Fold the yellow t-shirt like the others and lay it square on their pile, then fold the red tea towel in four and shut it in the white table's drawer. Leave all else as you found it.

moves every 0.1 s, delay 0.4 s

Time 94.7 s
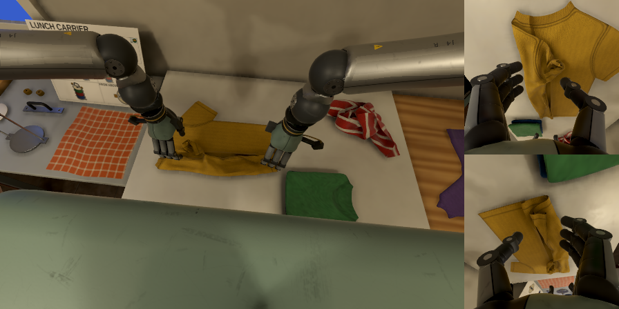C565 R533643322489599504472501404063t500459645i523539647m500539647r477539647e608541306 L457643331513599499523498597063t500541645i523461646m500461647r477461646e382546309 E506564

R491512500505502495500 L504508508501503504500
R491512501505501495500 L504509508501503504500
R491512501504501495500 L504508508501502503500
R493509500503502496500 L504506507500501503500
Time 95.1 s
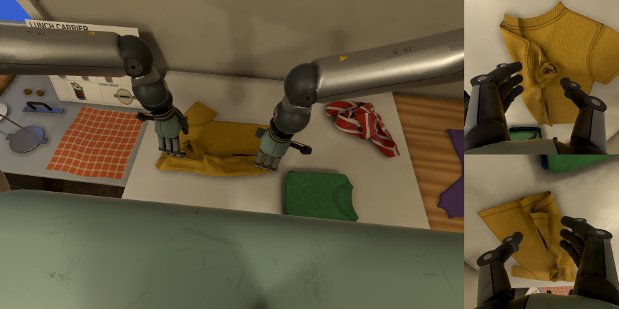C565 R529649323497599511470510405063t500459645i523539647m500539647r477539647e598544311 L459647335507600499526499597063t500541645i523461646m500461647r477461646e389547314 E506564

R496506499503501497500 L503503504500501502500e511498507
R498502499e491499504 L502501501
hold
hold
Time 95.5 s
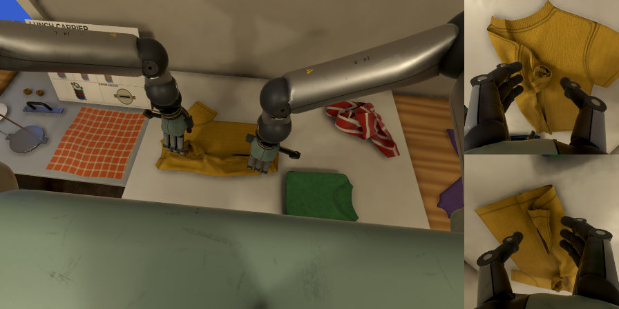C565 R525654324505598518469518407063t500459645i523539647m500539647r477539647e587547316 L460651339501600499530500596063t500541645i523461646m500461647r477461646e395549318 E506564

hold
R502501500 L500501499
R502502500499500500500 L500502499
R502504500 L500504499
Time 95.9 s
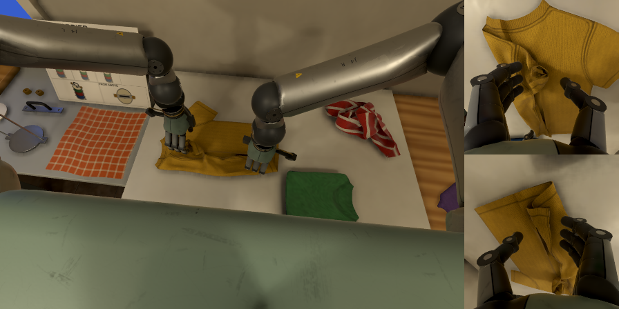C565 R524654324506598520469521407063t500459645i523539647m500539647r477539647e582547318 L461651340500600499530501595063t500541645i523461646m500461647r477461646e398547320 E506564

R503506500498500501500 L500506500
R504507500 L501507500
R504507501498500501500 L501506499501500500500
R503507501498499501500 L501506499
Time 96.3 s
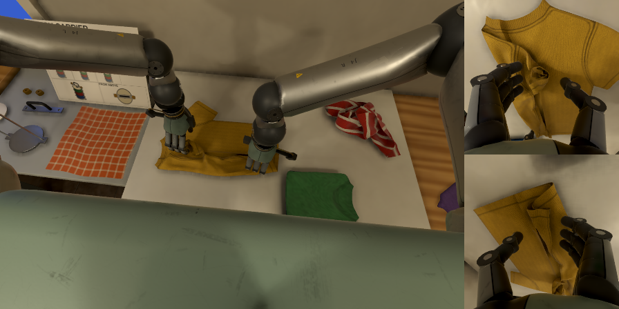C565 R524655325506598519469520407063t500459645i523539647m500539647r477539647e583547317 L461652340500600499530501595063t500541645i523461646m500461647r477461646e398548320 E506564

R503506500 L500507499
R503507500499500500500 L500507500
R503507501498500501500 L500506500
R502505500498499501500 L501504499
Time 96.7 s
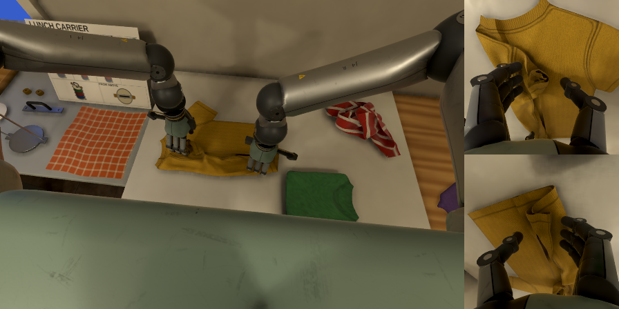C565 R525659325505599516469517406063t500459645i523539647m500539647r477539647e585550317 L460655340500600500530500595063t500541645i523461646m500461647r477461646e398550320 E506564

R502502500 L501503499
hold
R501500499
hold
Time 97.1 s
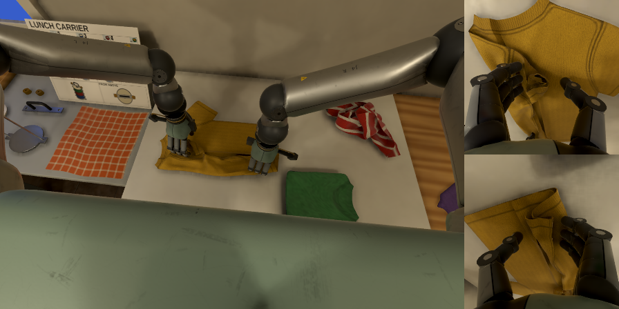C565 R527662326504599513470514406063t500459645i523539647m500539647r477539647e586552316 L460658340500600500530500595063t500541645i523461646m500461647r477461646e399552320 E506564

Rm500501500 L501499499
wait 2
Rt500503500i500497500m500496500r500496500 Lt500496500i500503500m500504500r500503500
Rt500507500i500493500m500493500r500493500 Lt500493500i500507500m500507500r500507500
Rt500510500i500490500m500490500r500490500 Lt500490500i500510500m500510500r500510500
Rt500512500i500489500m500489500r500489500 Lt500488500i500511500m500511500r500511500
